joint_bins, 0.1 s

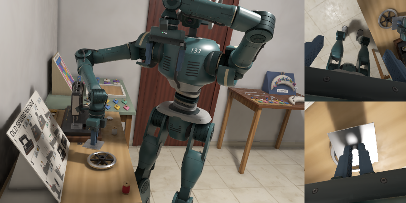R joints 70 50 -97 103 -109 72 -54, 425 -227 89, 2 0 -100, -93 -36 -1, 13. L joints 127 20 -97 88 -56 97 -111, 414 44 486, 0 0 -100, 0 -100 0, 110. Torso joints 447. Base. Camera 1227 407 641, -86 -41 -32, -46 88 13

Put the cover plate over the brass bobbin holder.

127 143 126 141 124 126 121 0 128 128 128 128 128 128 128 255 128 128 128 128
